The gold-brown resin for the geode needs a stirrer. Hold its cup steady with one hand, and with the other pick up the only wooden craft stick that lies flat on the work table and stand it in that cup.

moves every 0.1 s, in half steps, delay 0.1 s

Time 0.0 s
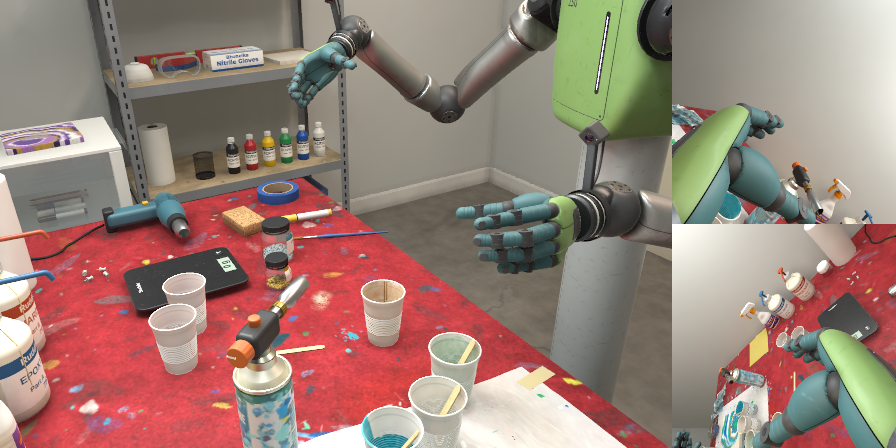C525 R493554527519517403407534487096t515488623i521606624m504606625r487607622l472604602e568589609 L539571399400505502503527596096t515512623i521394624m504394625r487393622l472396602e669594416

hold
Rm500498500
Ri498500500m500481499r500489501l500498501
Ri496500500m500456485r500458494l502476507
Ri495500500m502444462r502436467l506446496
Ri496500500m502457456r503447447l507438468
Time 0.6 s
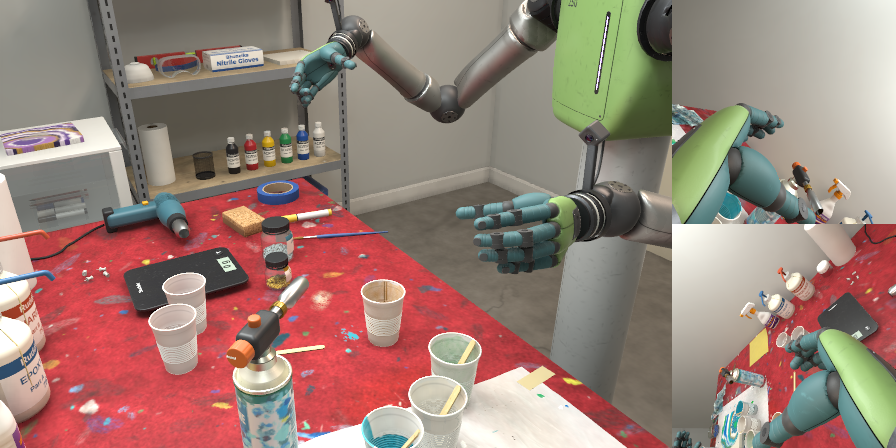C525 R493554527519517403407534487081t515488623i518606624m504563611r488565615l474579609e568589609 L539571399400505502503527596096t515512623i521394624m504394625r487393622l472396602e669594416

Rm502480467r502475452l504460454
Rl502486464
Rm500498493r500500493
Ri500497501m500500495r500500497l501501493 Lr500501500
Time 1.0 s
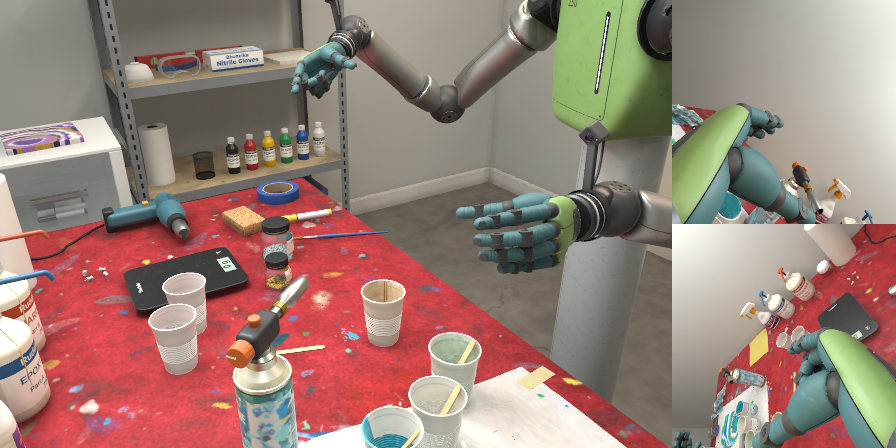C525 R493554527519517403407534487072t515488623i515605624m506543578r490540568l478538564e568589609 L539571399400505502503527596096t515512623i521394624m504394625r487393622l472396602e669594416

R499504492502500504500t500506501i500489501 L502502504t500496501i500505501m500505500r500505500l500503502
R499510479503500510500t500511502i500484500 L504504511501500498500
R498518460504500518500t500512501i500486496l500500499 L508510522501500496500i500505501m500505500r500505500l500503502
R495528442506500528500t500511500i500488489 L514516531502500494500t500494500i500505500m500505500r500505500l500504502
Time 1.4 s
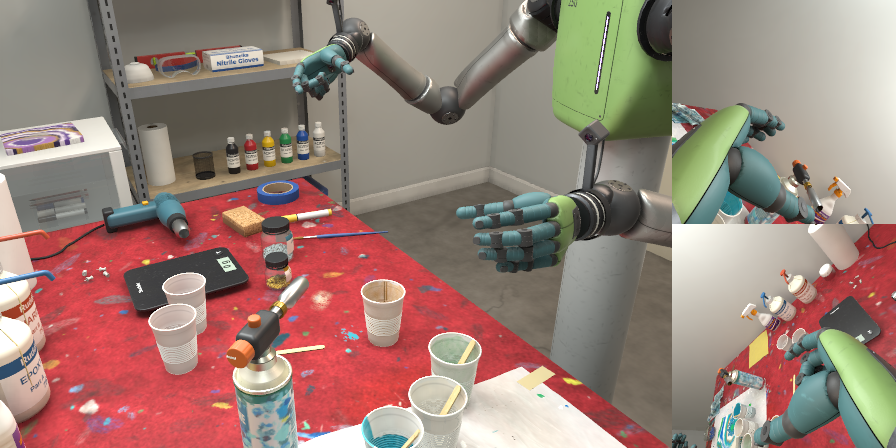C525 R492556523518520404404527488054t515497625i516589624m506544574r490540566l479539559e568590606 L540572402400506502504527596094t515508624i521400625m504399625r488398622l472398604e670594417

R494534434508498535500t500510494i501488484 L515520540503502492500m500505500r500505500
R495534432510498536500t500511487i501489487 L513522541503502490500t500489502i500505501m500503500l500503502
R495536432510498536500t501512483i501490493 L514522544503502490500t500499500i500501500m500502500l500499500
R495534435511498534500t501510487i501491498 L514524544503502490500l500501501
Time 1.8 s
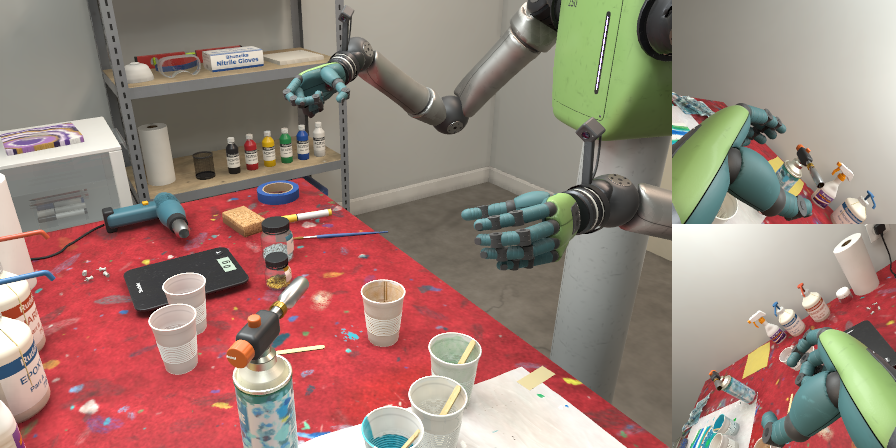C525 R491564508513531406401502487032t516512614i517575608m506544574r490540566l478539559e568594598 L543577411401513503506524597081t515500625i521405626m504403625r488403622l472402606e673594420

R496534438511496534500t501511493i500494500 L511526544503502490500i500499499
R496534438511496534500t501510498i501495500 L509526543503502490500
R496534441511496534500t500505499i500497500 L508528542504502488500
R495534442511494534500 L508528542504502488500
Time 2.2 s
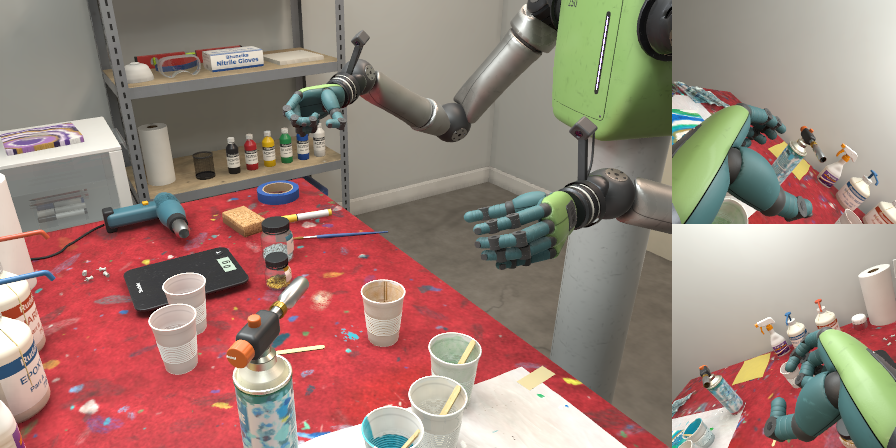C525 R489572495507542410404477482017t517523607i517568608m506544574r490540566l478539559e568597591 L545583421402521505509521597084t515503624i521404625m504403625r488403622l472404607e675595423

R495532445511492531500 L503528541503502490500
R495532448512492533500t500503500 L501530541504502488500
R497532449512492533500 L500534538504502488500
R496532451512492533500 L497534539504502488500
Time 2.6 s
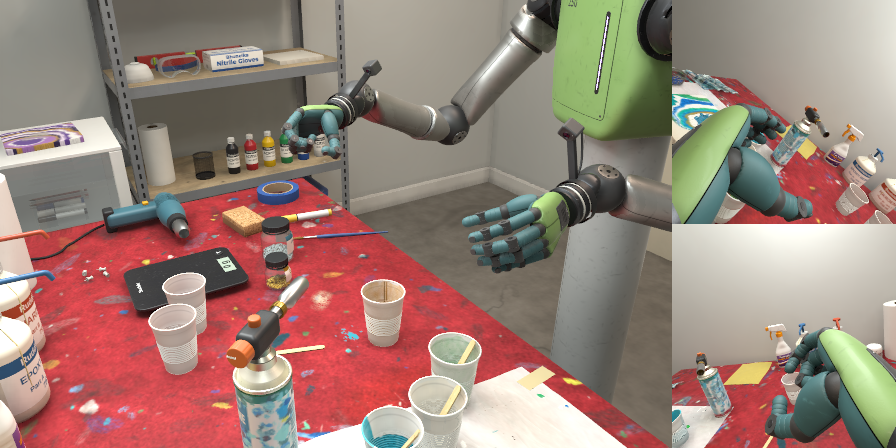C525 R488578484501551414413459474016t517525607i517567608m506543574r490540566l478539559e566596587 L546589429404528506511517598084t515503624i521404625m504403625r488403622l472404607e675597427

R497534452514492531500t500500499i500498499 L494534536504502488500
R497532452514490531500t501503499i501495498m500500498r500500498l501500498 L491536534506502487500
R498532455515490532500t500500499i500498499m501500500r501500500l501500500 L490536533506502487500
R498532458515490532500t501504499i501497499m500500499r500500499l501500499 L485538532506502487500
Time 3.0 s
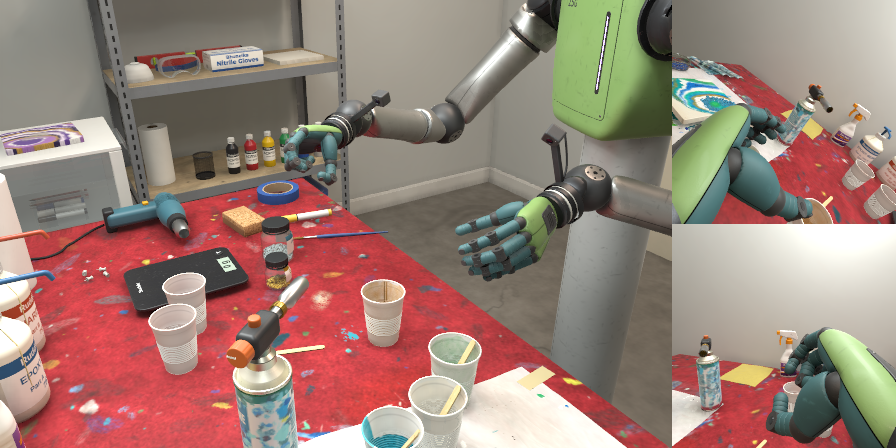C525 R487587473493560420429441462011t517528606i518564607m506543573r490540565l479539558e561593582 L545598437408538509514512598084t515503624i521404625m504403625r488403622l472404607e671601432

R499532459515488530500t500500501i499503501m500500502r500500501l500500501 L483538528506502487500e477518523
R498532460516488531500 L480540525504502485500
R497530462516488531500m500500501r500500501 L475540521503502487500
R499532463518488529500t500499500i500501500 L474540520504502488500
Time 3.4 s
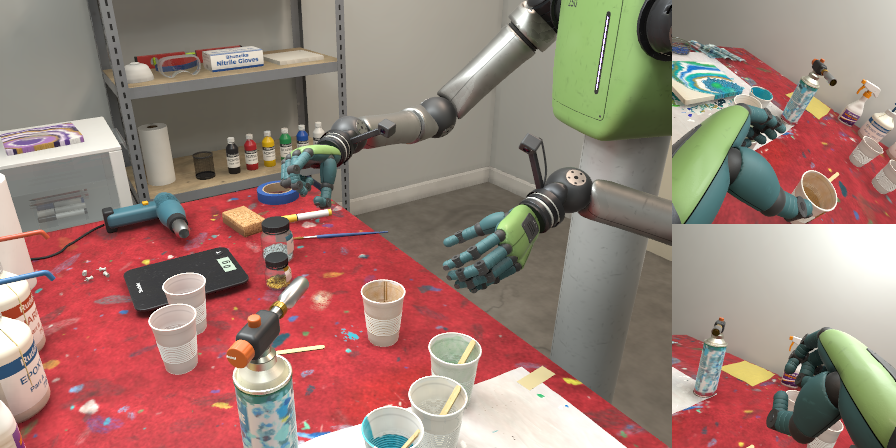C525 R486594464485567427448432448012t517528607i517567608m506543574r490540566l479539559e555588579 L540607443412547511516508598084t515503624i521404625m504403625r488403622l472404607e665605436

R498532468518488529500 L472538516506502487500
R499530469518486529500 L469536514506502487500
R498530468519486528500 L470536512504502488500
R499530469519486528500 L473532509503500490500
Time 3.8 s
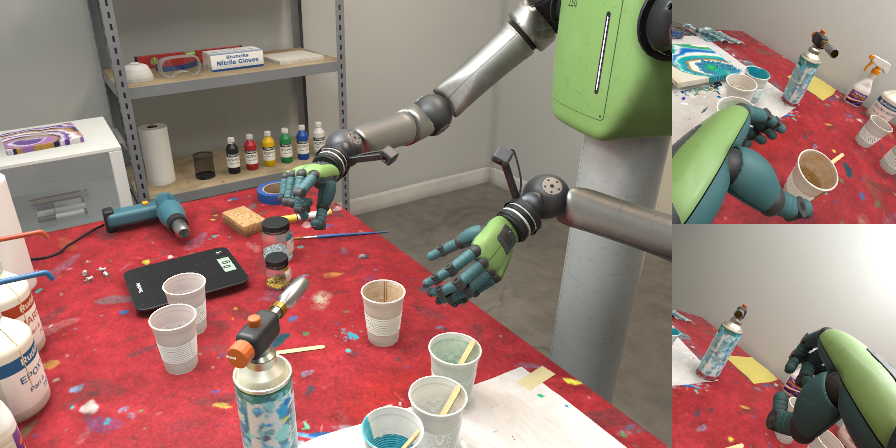C525 R485601457477572435469431435013t517527606i517567607m506543574r490540566l479539559e552586572 L534615447417554514518502598084t515503624i521404625m504403625r488403622l472404607e658609438

R500532472520484529500 L479524504503500492500
R497530475522484527500 L486514502
R499530476520486526500 L494508501500502497500
R500530477521486525500 L497502500
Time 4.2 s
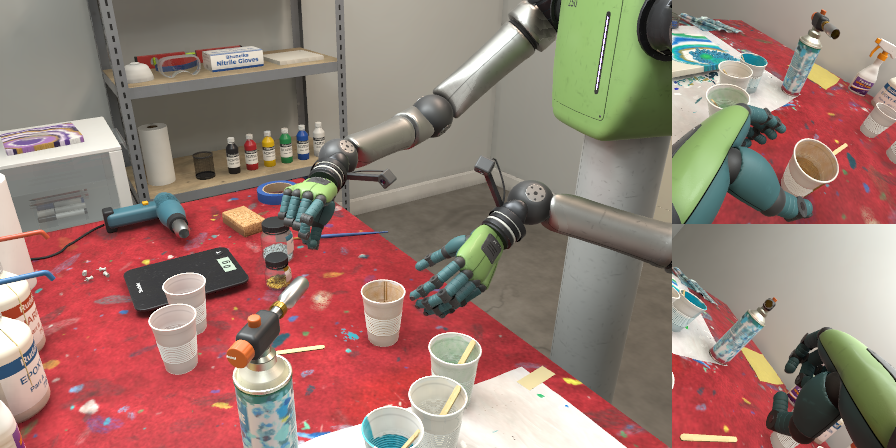C525 R485608452469576443491438422013t517527606i517567607m506543574r490540566l479539559e551584564 L531619448419557515519500598084t515503624i521404625m504403625r488403622l472404607e654610439

R501530480523484526500
R499528482523484526500 L500500500
R500530484523484523500
R501528483523484523500
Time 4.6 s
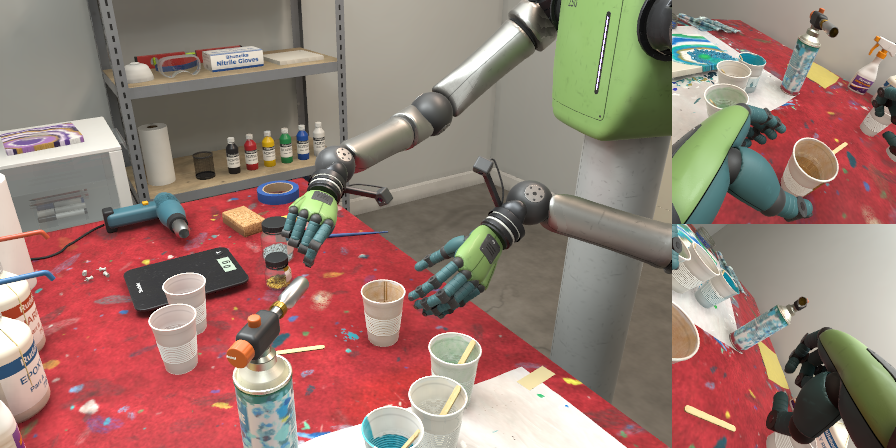C525 R484615448461579452511453413013t517527606i517567607m506543574r490540566l479539559e549581557 L531619448420557515519500598084t515503624i521404625m504403625r488403622l472404607e654610439

R501530486524484521500e487474474
R500530487524486521500e482468478
R500530490524484521500e482464478
R502528491525484520500e484464475
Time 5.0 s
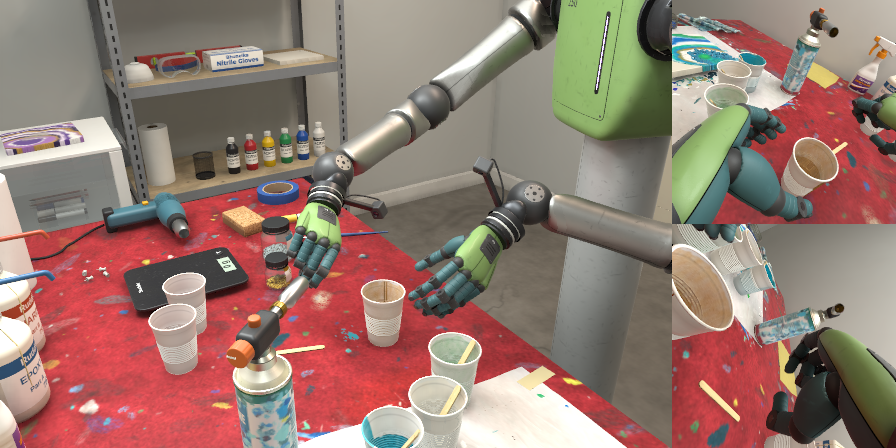C525 R484622445453579462529473408013t517527606i517567607m506543574r490540566l479539559e546574552 L531619448419557515519500598084t515503624i521404625m504403625r488403622l472404607e654610439

R501526493525486520500e487466472
R501526493525486517500e490468471
R500522497520488513500e494476475
R500514500514492508500
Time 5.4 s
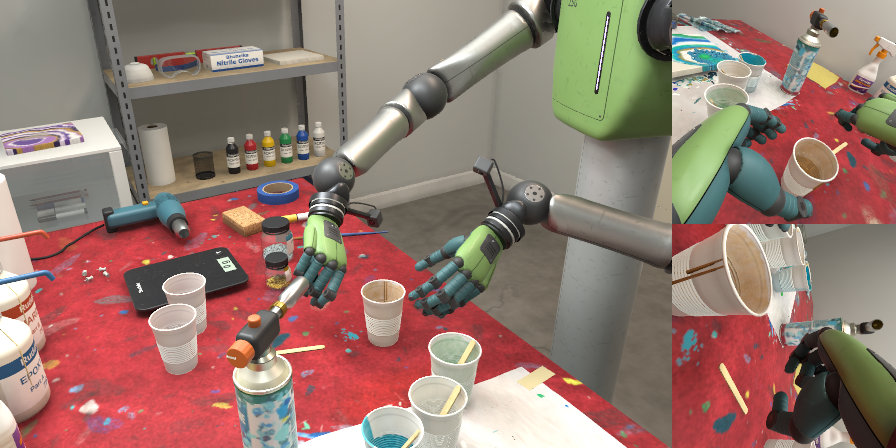C525 R484627444446579470541493409013t517527606i517567607m506543574r490540566l479539559e544568546 L531619448419557515519500598084t515503624i521404625m504403625r488403622l472404607e654610439

R500506500506496505500
R501502498503498502500
hold
R500500500
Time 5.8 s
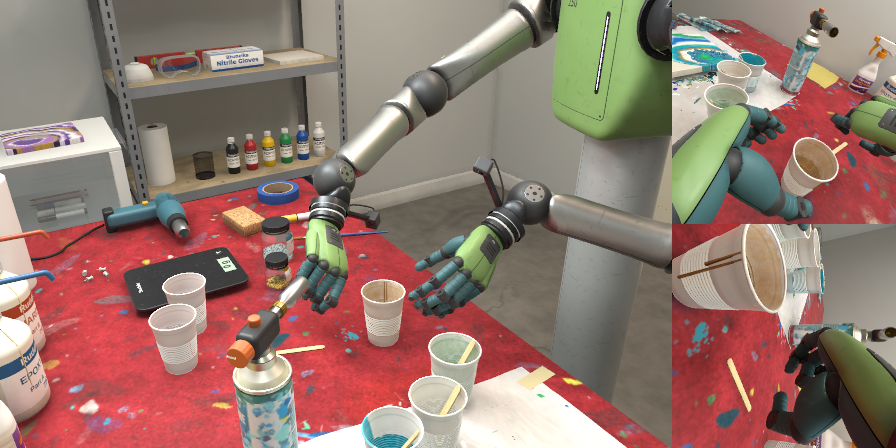C525 R484628444445579472543498410013t517527606i517567607m506543574r490540566l479539559e544567545 L531619448419557515519500598084t515503624i521404625m504403625r488403622l472404607e654610439

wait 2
Re494490501
Re492482501
R501504498500502500500 L498504499
R504518495500504500500 L492514497
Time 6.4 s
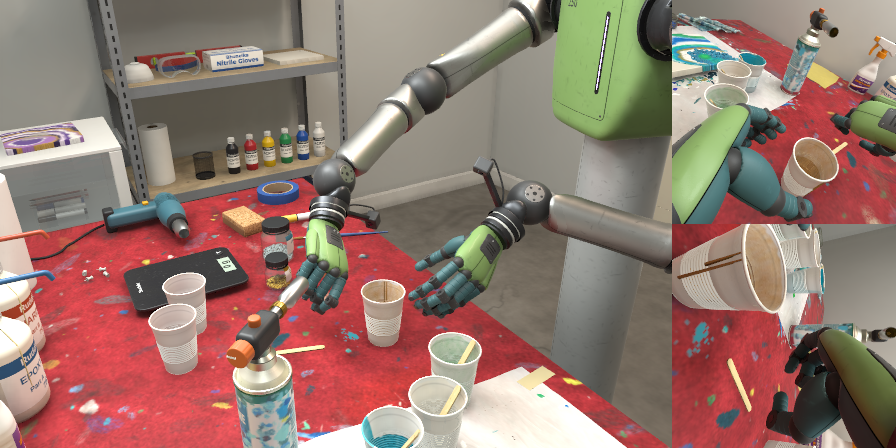C525 R484628444445579472542498409013t517527606i517567607m506543574r490540566l479539559e543565545 L531620448419557515519500598084t515503624i521404625m504403625r488403622l472404607e654610439

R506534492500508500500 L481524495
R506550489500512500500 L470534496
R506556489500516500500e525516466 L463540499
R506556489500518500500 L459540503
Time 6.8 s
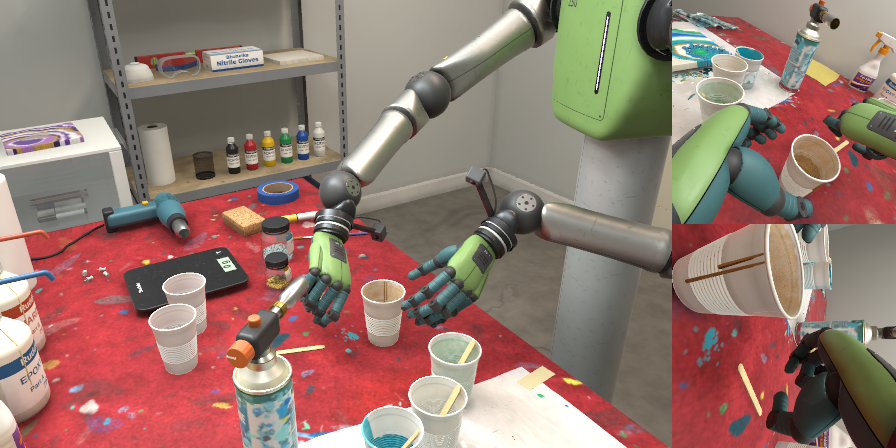C525 R485637443443579476536498407013t517527606i517567607m506543574r490540566l479539559e547569539 L526626447419557515519501598084t515503624i521404625m504403625r488403622l472404607e649611440

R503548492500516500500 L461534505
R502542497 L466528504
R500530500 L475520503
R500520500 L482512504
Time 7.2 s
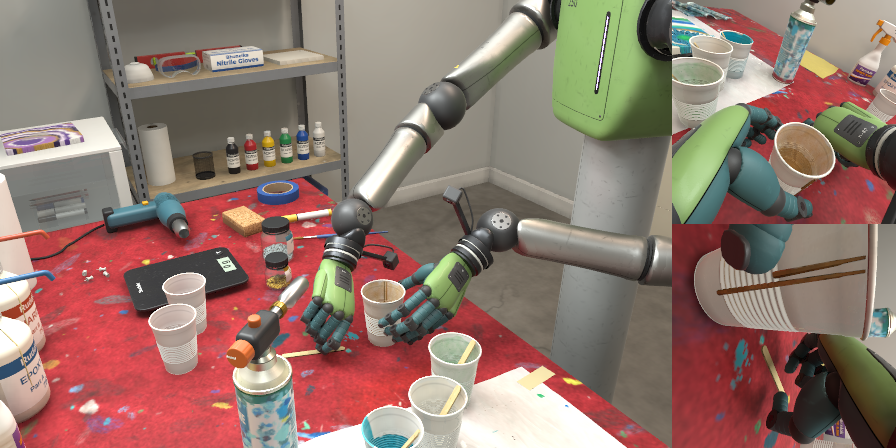C525 R486646442442579481527498404013t517527606i517567607m506543574r490540566l479539559e554572531 L518633448419557515519500598084t515503624i521404625m504403625r488403622l472404607e642612442

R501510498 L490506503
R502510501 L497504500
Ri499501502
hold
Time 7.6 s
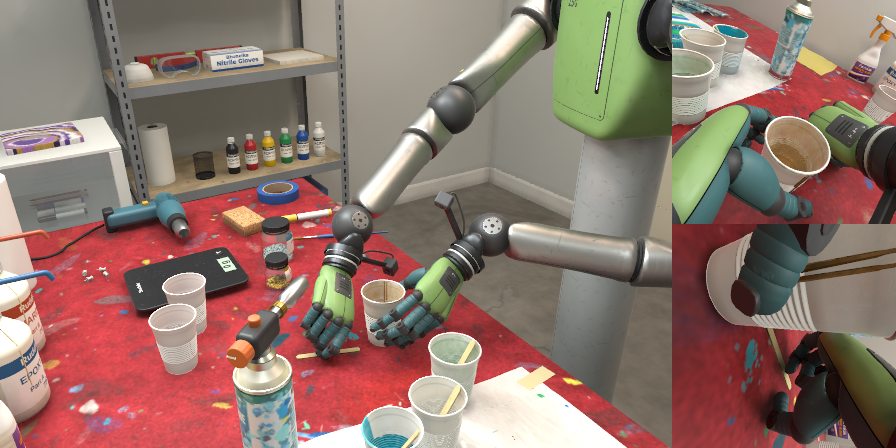C525 R485648441441579481527497404012t517527606i518566606m506543574r490540566l479539559e555572529 L516634448419557515519501598084t515503624i521404625m504403625r488403622l472404607e641613442

Ri499502503
R500504503t500494501i499508503 Lt500495500i500506500m500505500r500505500l500504502
R500492503t500487501i498515503e480494522 Lt500494500l500505502
R502486501t498489501i497517503e474490530 Li500506500m500505500r500505500
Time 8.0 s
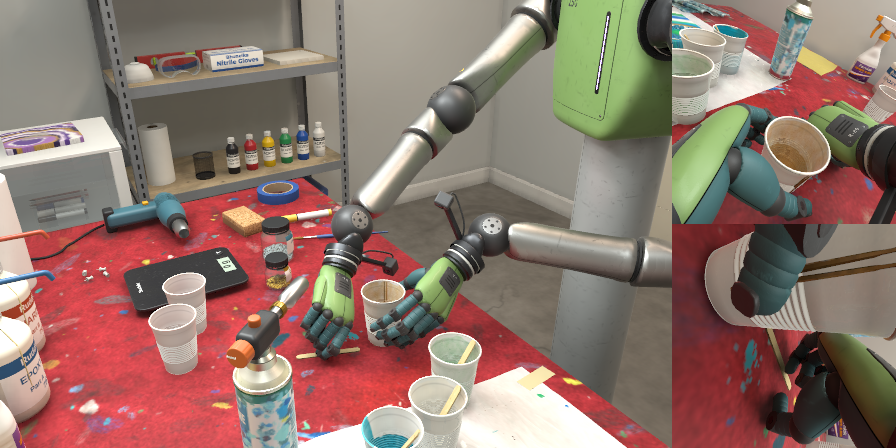C525 R485647441442579481527497404020t517522607i517572608m506543574r490540566l479539559e554571531 L516634448419557515519500598077t515499624i521408625m504407625r488407622l472407608e641613442

R504488498t499494500i499509500 Lt500495500i500506500m500505500r500505500l500504501
R504496495i500500499 Lt500495500i500506500m500505500r500505500l500506501
R500504497i501496498 Lt500495500i500506500m500505500r500505500
R498510499t500501500 Lt500495500i500506500m500505500r500505500l500505500
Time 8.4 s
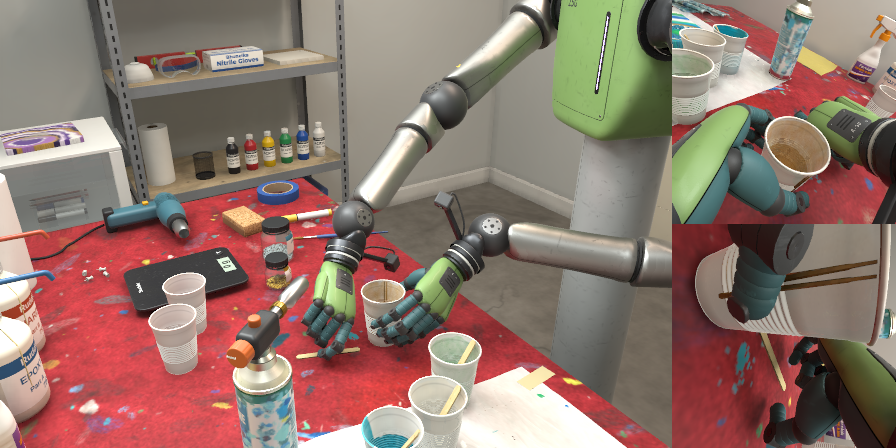C525 R486646441441579481527498404030t516516607i516579608m506543574r490540566l479539559e552571532 L516634448419557515519501598065t515494624i521415625m504413625r488412622l472414609e641613442

R500512500 Lt500495500i500506500m500505500r500505500l500504500
R500510500 Lt500495500i500506500m500505500r500505500l500504500
R500506500 Lt500495500i500501500m500505500r500505500l500504500
Lt500501500m500505500r500505500l500504500
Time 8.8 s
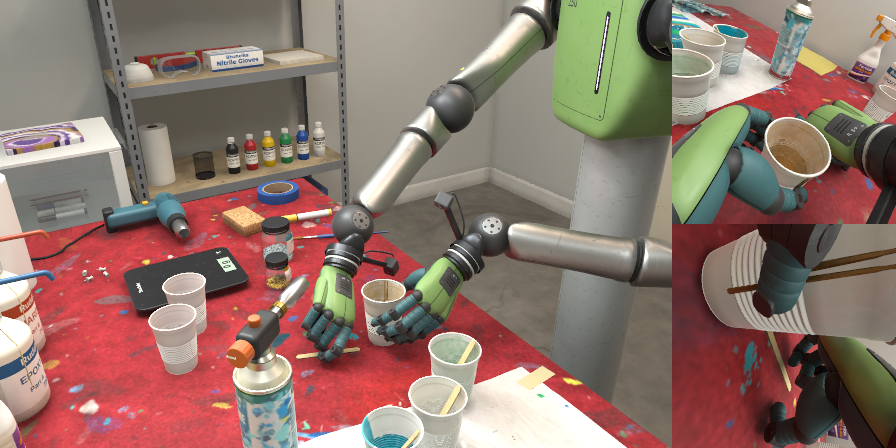C525 R486648441441579481527498404028t515517607i516577607m506543574r490540566l479539559e555571529 L516634448419557515519501598056t515490624i521419625m504418625r488418622l472419609e641613442

Rt501500500 Lt500501500i500499500m500505500r500505500l500504500
Lt500496500i500503500m499500500r500505500l500502500
Rt502505500i500496501 Lt500490500i500504500
Rt502506500 Li500504500m500499500
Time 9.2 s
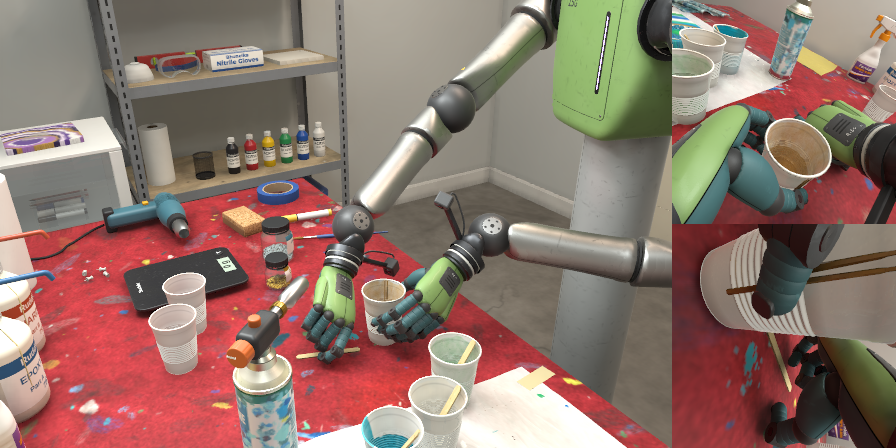C525 R486648441441579482527498404028t515517607i516576607m506543574r490540566l479539559e555571528 L516634448419557515519501598055t515490624i521420625m504419626r488424622l472422609e641613442

Ri501495500 Li500504500m501502500l500501500
Ri501495500 Li500505500
Ri501495500 Lm500503499
Ri500495500
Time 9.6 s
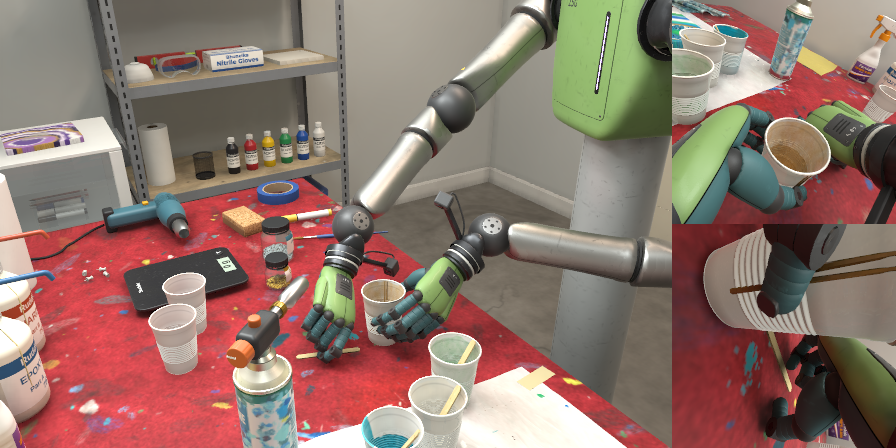C525 R486648441441579481528498404020t516522606i517570608m506543574r490540566l479539559e555571528 L516634448419557515519501598054t515488625i521420625m504420626r488424622l472423609e641613442

Rt500496500i500495500
Ri500495500
Ri501495500
Ri501495500
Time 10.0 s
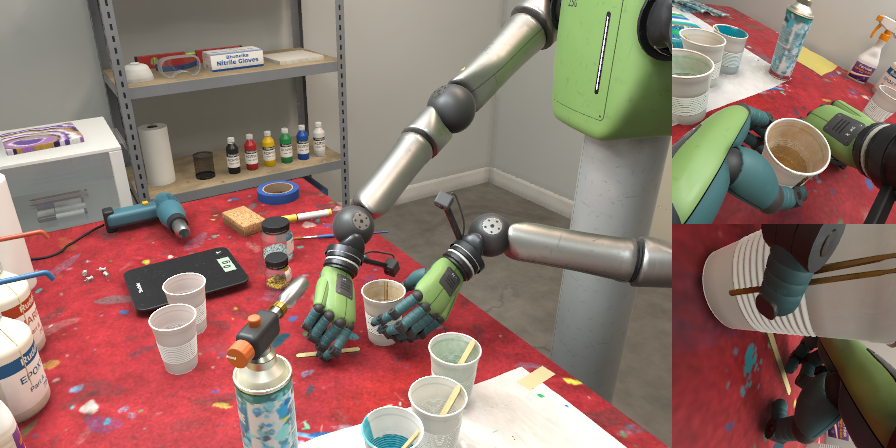C525 R486648441441579481528498404020t516519606i517566608m506543574r490540566l479539559e555571528 L516634448419557515519501598053t515488625i521421625m504420625r488424622l472423609e641613442

Ri501495500
Ri501495500
Rt501500500i501495500
Ri500495500
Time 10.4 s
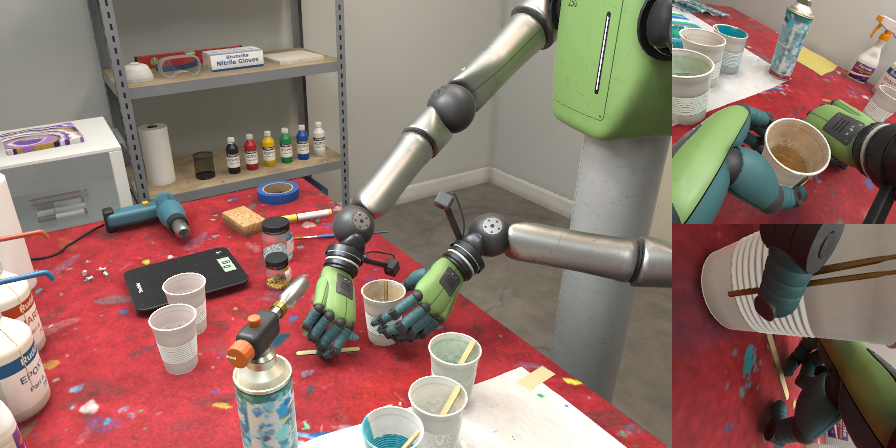C525 R486647440441579481528497404019t516518606i518561608m506543574r490540566l479539559e555571528 L516634448419557515519501598053t515488625i521421625m504420625r488424622l472423609e641613442

Ri500495500
Ri500495500
Ri501495500
Ri501495500
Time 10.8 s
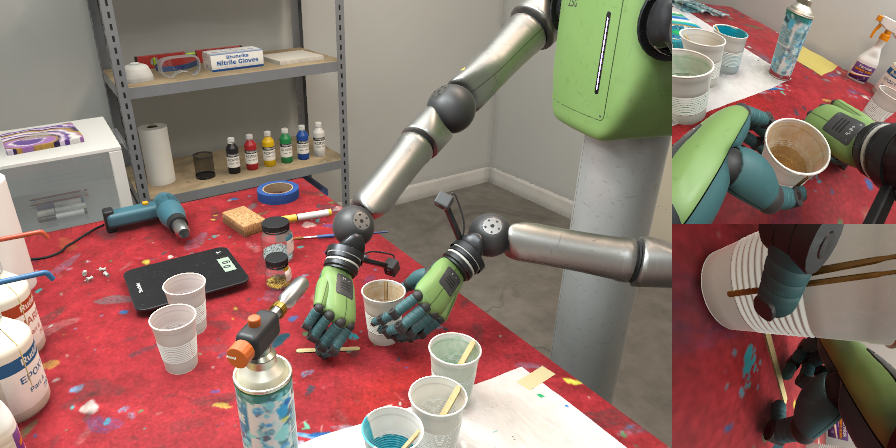C525 R486647440441579481528497404016t516519606i519556608m506543574r490540566l479539559e555571528 L516634448419557515519501598053t515488625i521421625m504420625r488424622l472423609e641613442

Ri501495500
Rt500501500i500499500
Rt500504499i500498498m500500499r500500499l500500499
Rt500505499i500497498m500500497r500500497l501500497
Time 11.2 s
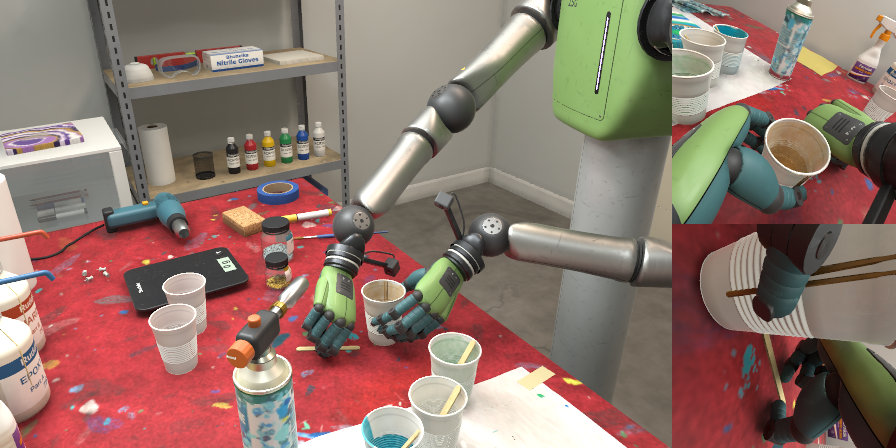C525 R486647441441579481528497404014t516520606i519554607m506543574r490540566l479539559e555571528 L516634448419557515519501598053t515488625i521421625m504420625r488424622l472423609e641613442

hold
Rt500503500m500500497r500500497
Rt500502500i500498500m500500497r500500497l500500498
Rt500502500i500498500m500500497l500500498
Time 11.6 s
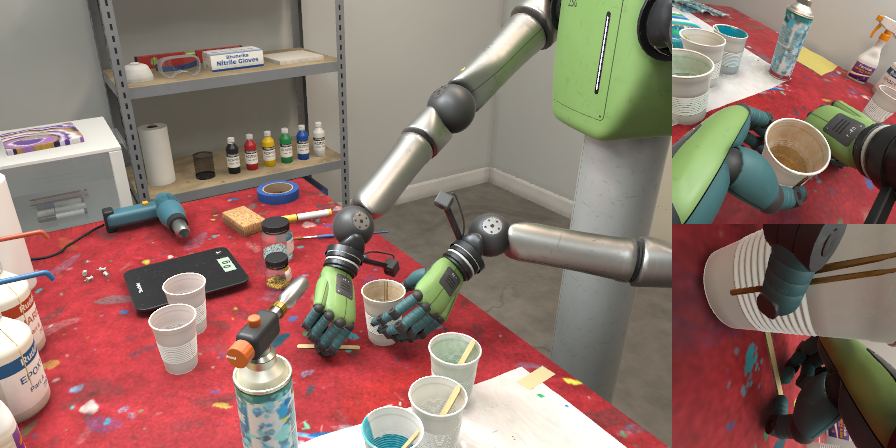C525 R486648441441579481527498404008t516525606i520551606m506543570r490540562l479539556e555571528 L516634448419557515519501598053t515488625i521421625m504420625r488424622l472423609e641613442

Rt501502500i500498500m500500497r500500497l500500498
Rt501502500i500498500m500500497l500501498
Rt501502500i500498500m500500497r500501498
Rt500502500i500498500l500501498
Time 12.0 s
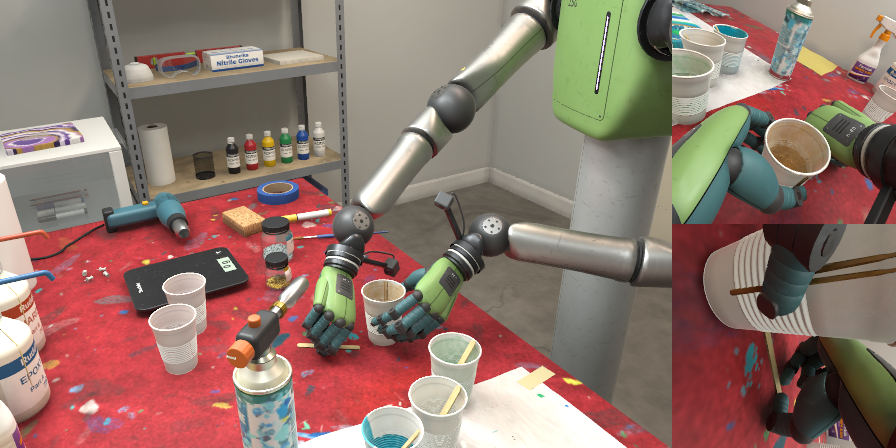C525 R486648441441579481527498404005t517527606i520549606m507543566r490540559l479540554e555571528 L516634448419557515519501598053t515488625i521421625m504420625r488424622l472423609e641613442

R499500502t501502500i501497500m500501498
Rr500501499l500501499
R499500502t501503499i501496498
R500500503t500503499i500496498r499501499
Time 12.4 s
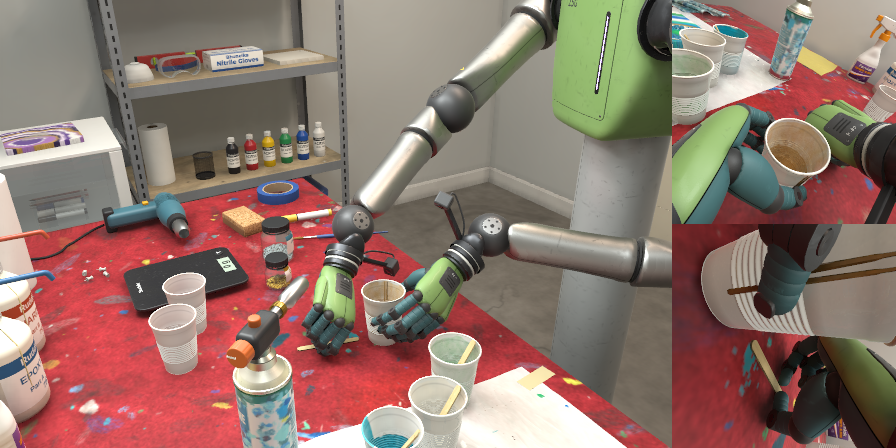C525 R486647441441579481527498404003t517528606i521548606m507544565r490541558l478541552e555571529 L516634448419557515519501598053t515488625i521421625m504420625r488424622l472423609e641613442

R498500506r499501499
R492500514
R486500527t501501499i501497498m500500501r500501500
R478498544m500500502r500500501l501499501
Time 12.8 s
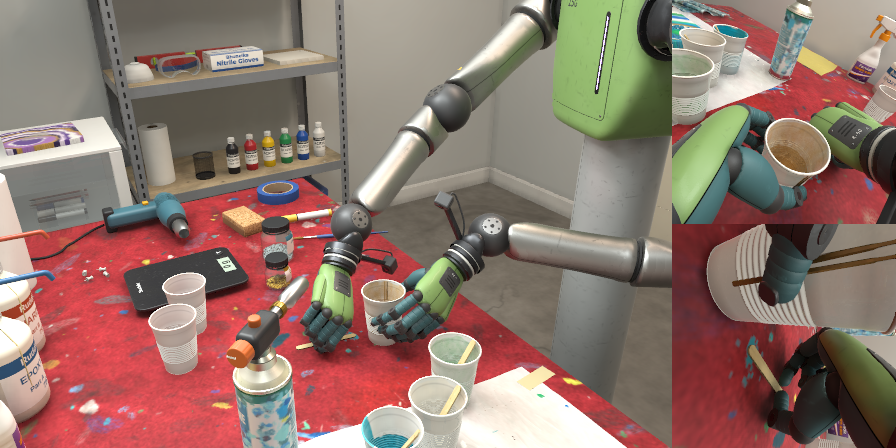C525 R484647444441579482527498404003t517529607i520548607m507544565r490542557l478541552e552572533 L516634448419557515519500598053t515488625i521421625m504420625r488424622l472423609e641613442

R472498554r500500502l501499502
R471500556t500501499m500500502r500499502
R472500554
R475500551
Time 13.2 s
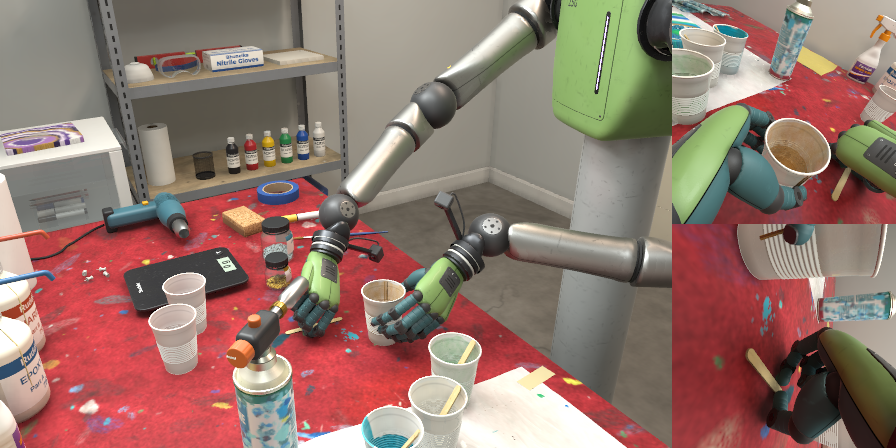C525 R478647456441579481527498404003t517528607i521548607m507544567r490541560l479540554e547573545 L516634448419557515519500598053t515488625i521421625m504420625r488424622l472423609e641613442

R481500536
R487502523e492496517
R493500512
Lm501501500
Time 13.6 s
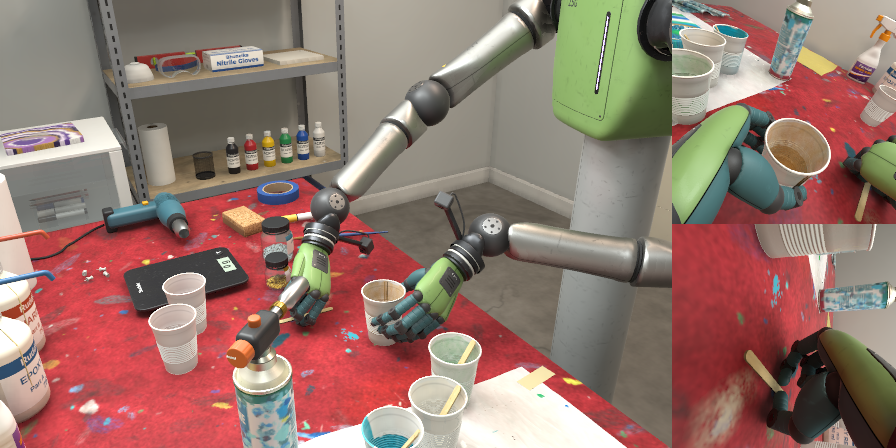C525 R475647462441579481527498404003t517528607i521548607m507544567r490541560l479540554e546573550 L516634448419557515519501598053t515488625i521421625m504420625r488424622l472423609e641613442

hold
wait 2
Rm500500501r500500501l500500501
Rt500501499i500499499
Rt500499500i500501500m500500499r500500499l500500499
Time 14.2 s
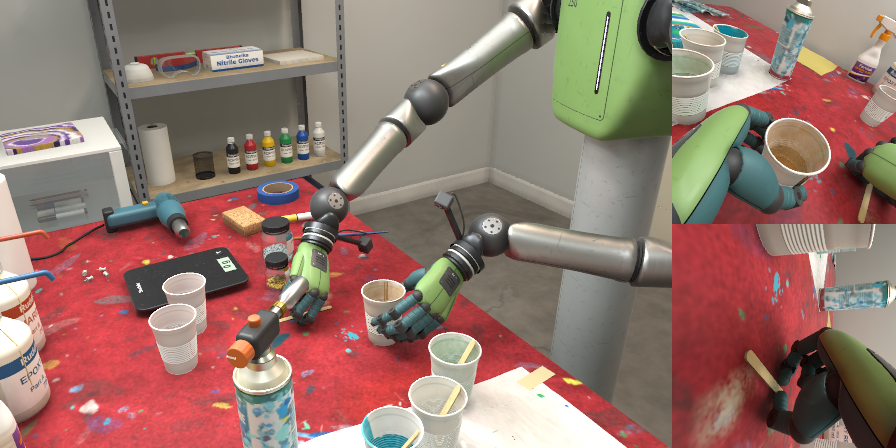C525 R475647462441579481527498404003t517528607i521548607m507544568r490541560l478540555e546573550 L516634448419557515519501598053t515488625i521421625m505420625r488424622l472423609e641613442

Rm500500499r500500499l500500499
Rt500498500i500502501
Rt499494500i499510501m500500503r500500502l500500502
Rt499492501i498517501m500499505l501498503
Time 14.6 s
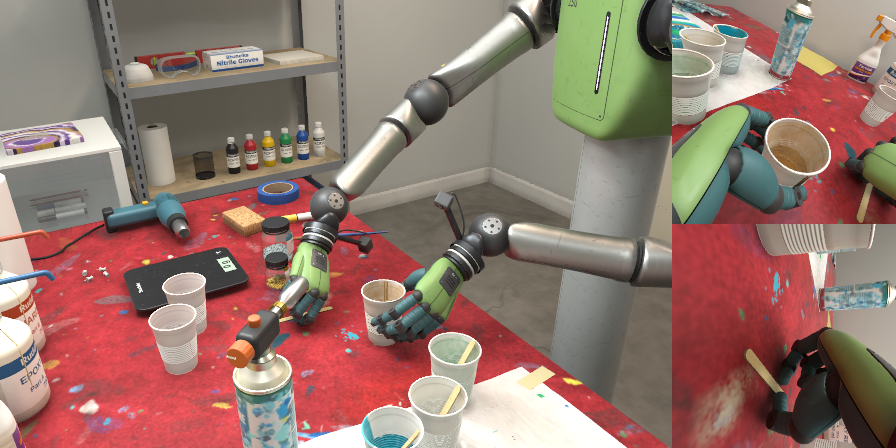C525 R475647462441579481527498404007t517526607i521551607m507544567r490541560l478540554e546573550 L516634448419557515519501598053t515488625i521421625m505420625r488424622l472423609e641613442

Rt500495500m500500505l501498503
Rt500499500i498509501m500500504r500500502l501499503
Rt500503499i498503500m500500503r500500502l500500503
Rt500504500r500500502l500500502
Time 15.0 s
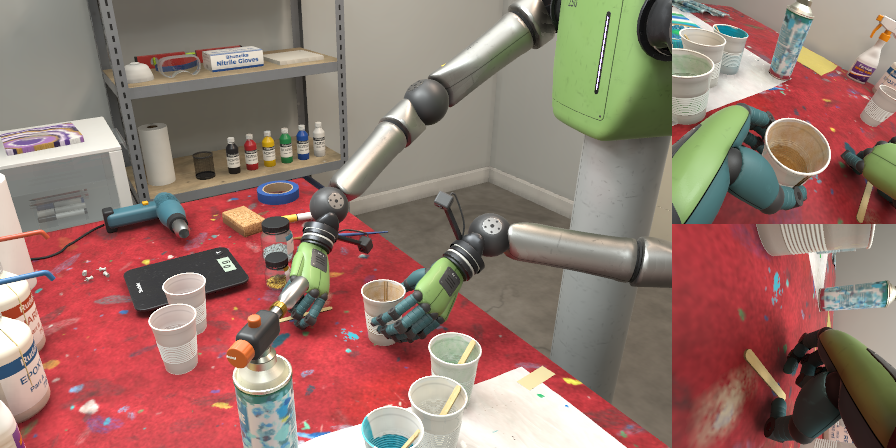C525 R475647462441579481527498404018t517522607i518566608m507544573r490541563l479539558e546573550 L516634448419557515519501598053t515488625i521421625m505420625r488424622l472423609e641613442

Rt500505500r500500502l500500501
Rt501504500r500500502
hold
Rr500499501
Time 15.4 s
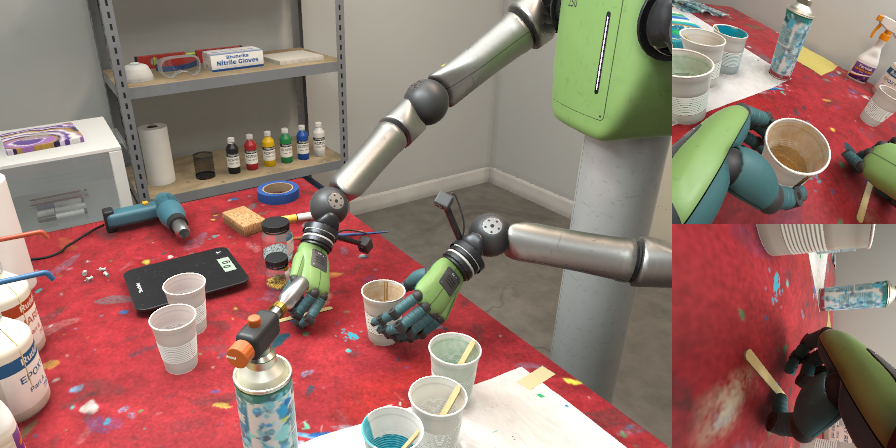C525 R475647462441579481527498404013t517527607i517566608m507544574r490541565l478538559e546573550 L516634448419557515519501598053t515488625i521421625m505420625r488424622l472423609e641613442

R502492501r500499501
R503480502500498500500
R511470509500496500500
R526464515500494500500
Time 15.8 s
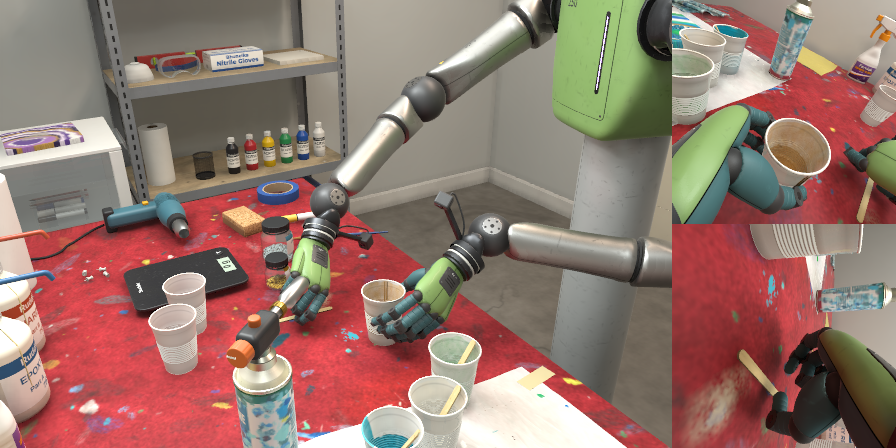C525 R476643463442579481529498404013t518527606i517566608m507544574r490540566l478538559e543570554 L516634448419557515519500598053t515488625i521421625m505420625r488424622l472423609e641613442

R540474524500492500500
R546490526498492499500
R544510525498492499500
R534524519500492500500
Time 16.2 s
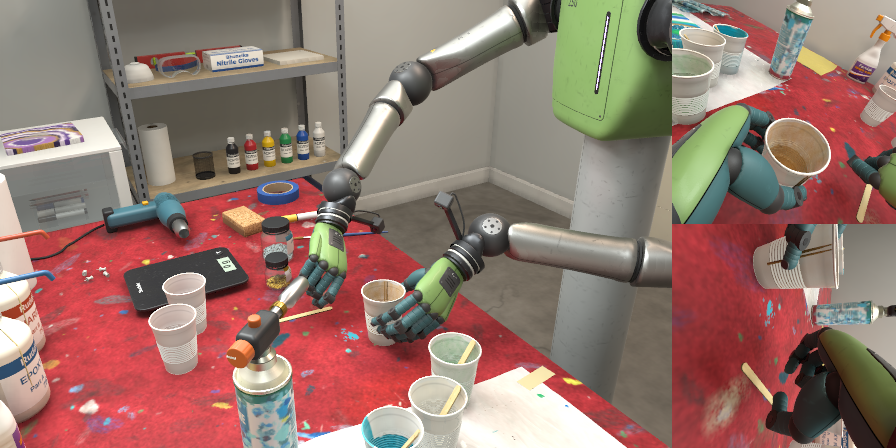C525 R486641468443579477534497406013t518527606i517566608m507544574r490540566l478538559e539566567 L516634448419557515519500598053t515488625i521421625m505420625r488424622l472423609e641613442

R521532512500492500500
R509530505
R503524502
R500514500
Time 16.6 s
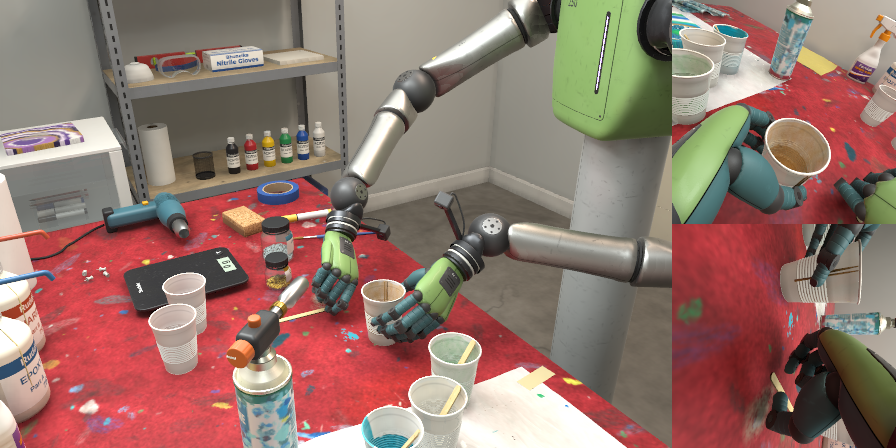C525 R488647469444579475537497407013t518527606i517566608m507544574r490540566l478538559e542572569 L516634448419557515519501598053t515488625i521421625m505420625r488424622l472423609e641613442

R500508500
hold
hold
Rt500503501i500497500
Rt501504501i501495500
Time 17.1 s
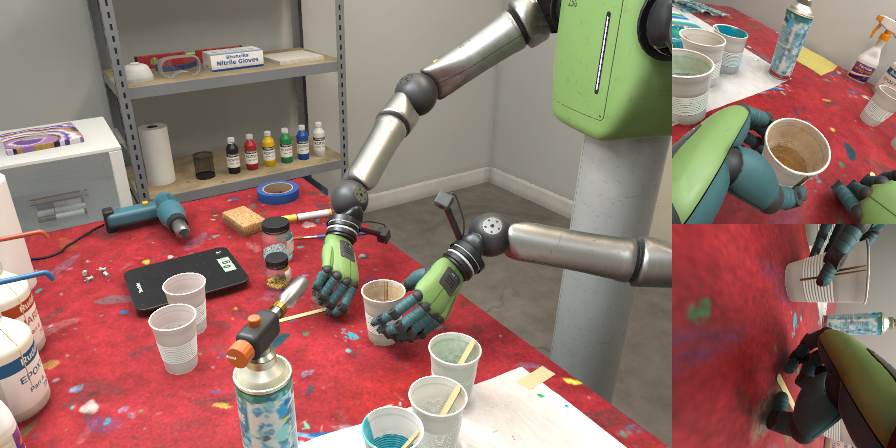C525 R488647469443579475537497407012t517528606i517566608m507544574r490540566l478538559e543573568 L516634448419557515519501598053t515488625i521421625m505420625r488424622l472423609e641613442

hold
Rt501503500i501495500
Ri500495500
Rt501502500i500495500
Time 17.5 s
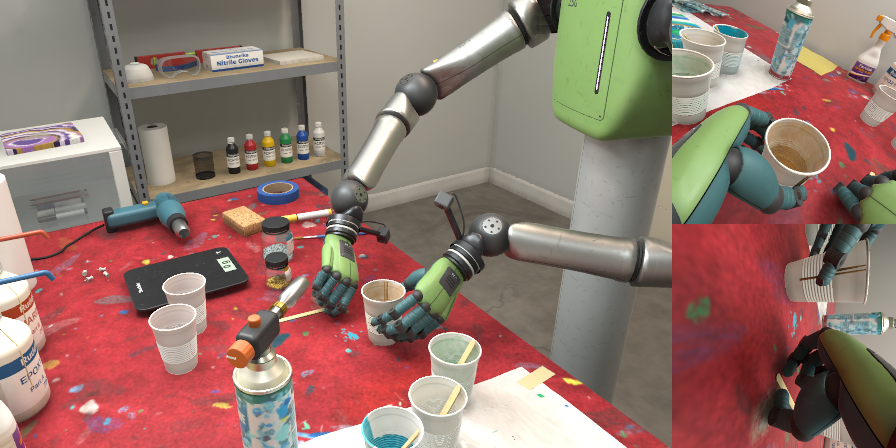C525 R488647469443579475537497407005t517532606i518560608m507544574r490540566l478538559e543573568 L516634448419557515519500598053t515488625i521421625m505420625r488424622l472423609e641613442

Rt500503500i500495500
Ri501495500
Rt500503500i500495500
Rt501503500i501495500
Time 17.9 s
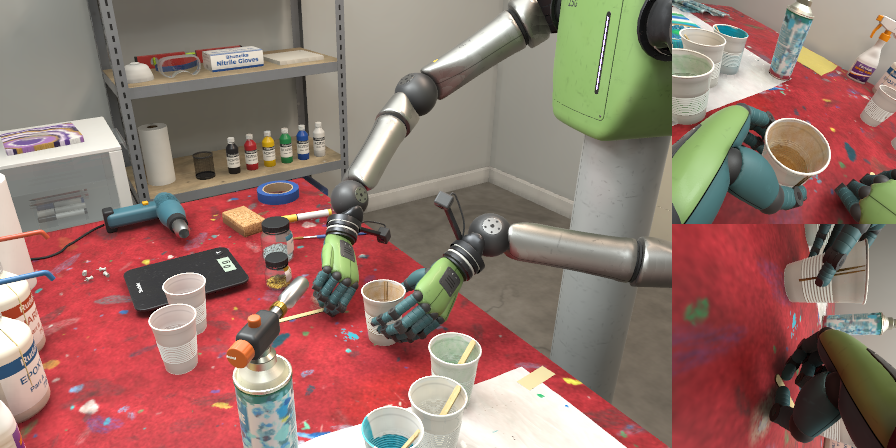C525 R489647469444578474537497407000t517534606i519556608m507544574r490540566l478538559e543573568 L516634448419557515519500598053t515488625i521421625m505420625r488424622l472423609e641613442

Rt501503500i501495500
Rt500499500i500499500
Rt500501498i500498498m500500499r500500499
Rt500503497i500497497m500500497r500500497l501501498
Rt501503498
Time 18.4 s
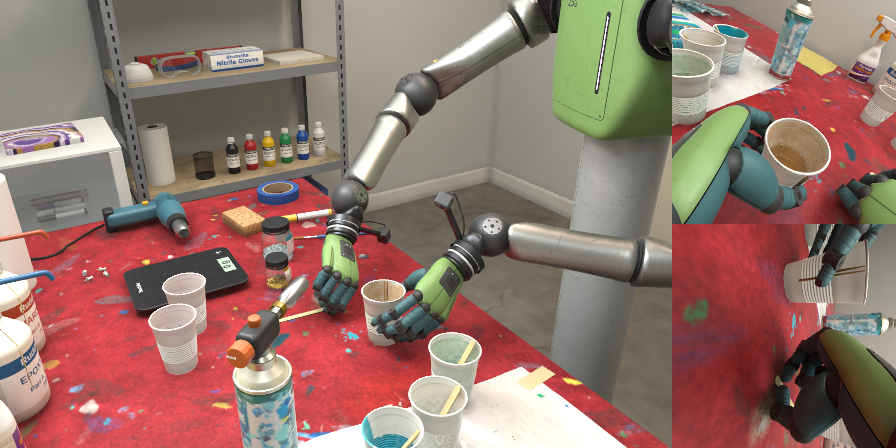C525 R488647469444578475537497407000t517535606i519554607m507544573r490540565l479539559e543573568 L516634448419557515519501598053t515488625i521421625m505420625r488424622l472423609e641613442

Rt501504499i501496499m500500497r500500497l501501497
Rm500500497r500500497
Rm500500497l500500498
Rm500500497r500500497l500500498
